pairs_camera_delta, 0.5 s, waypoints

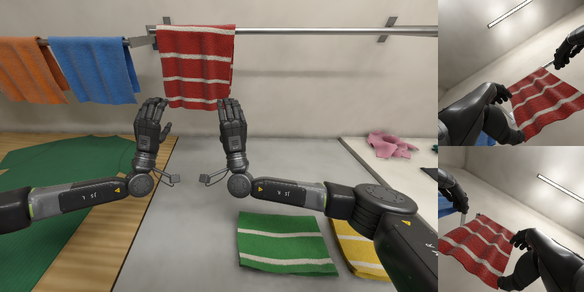R 9 -100 511, -18 -72 67, -5 -68 -73, 74, tips 15 2 124, 21 91 125, 4 92 125, -13 92 122, -28 93 108. L -168 -101 511, 21 -71 67, -5 68 73, 74, tips 15 -2 124, 21 -92 125, 4 -91 125, -13 -92 122, -28 -94 107. Base. Head 0 30. Camera 681, 0 -80 -60

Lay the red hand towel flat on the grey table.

R: position x=-5 y=-31 z=+61 rotation rx=+16.0 ry=+1.5 rz=+0.8 grip=+1 thumb thumb_x=+0 thumb_y=+0 thumb_z=+0 index index_x=+0 index_y=+0 index_z=+0 middle middle_x=+0 middle_y=+0 middle_z=+0 ring ring_x=+0 ring_y=+0 ring_z=+0 little little_x=+0 little_y=+0 little_z=+0 | L: position x=+6 y=-36 z=+58 rotation rx=+15.9 ry=+1.7 rz=+0.7 grip=+1 thumb thumb_x=+0 thumb_y=+0 thumb_z=+0 index index_x=+0 index_y=+0 index_z=+0 middle middle_x=+0 middle_y=+0 middle_z=+0 ring ring_x=+0 ring_y=+0 ring_z=+0 little little_x=+0 little_y=+0 little_z=+0 | base forward=+0 left=+0 turn_left=+0.0
